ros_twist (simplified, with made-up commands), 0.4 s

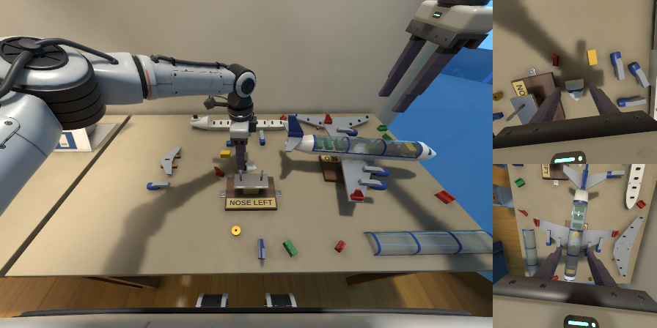R 531 -358 279, 0 1 -100, 99 -11 0, 65. L 546 16 56, 0 0 -100, 100 -6 0, 72. Base. Head 0 49. Camera 148 0 475, 66 0 -75, 0 -100 0

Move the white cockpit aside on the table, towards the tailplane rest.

right_twist: {linear: {x: 0.000, y: 0.000, z: 0.000}, angular: {x: 0.00, y: 0.00, z: 0.00}}
right_gripper: {position: 0.065}
left_twist: {linear: {x: -0.001, y: -0.001, z: -0.074}, angular: {x: 0.00, y: 0.00, z: 0.00}}
left_gripper: {position: 0.072}
cmd_vel: {linear: {x: 0.000, y: 0.000}, angular: {z: 0.000}}
head: {pan: 0.00, tilt: 0.00}
